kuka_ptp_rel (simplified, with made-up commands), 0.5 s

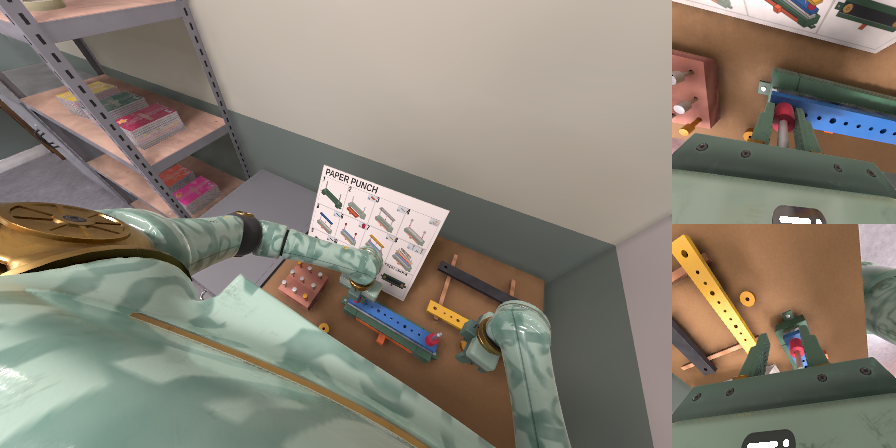R joints 4 11 -21 104 58 -129 -10, 333 -179 161, 0 0 -100, -99 17 0, 42. L joints 38 27 -82 88 68 -87 92, 331 119 98, 0 0 -100, 1 -100 0, 27. Torso joints 620. Base. Camera 77 40 789, 53 33 -78, 53 -85 0

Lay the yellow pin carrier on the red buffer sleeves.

R: PTP_REL {A1 -0.03, A2 0.02, A3 0.01, A4 0.05, A5 0.02, A6 -0.02, A7 0.01}
L: PTP_REL {A1 0.25, A2 -0.07, A3 0.00, A4 0.12, A5 0.46, A6 -0.64, A7 0.28}
L: GRIP(42.7)
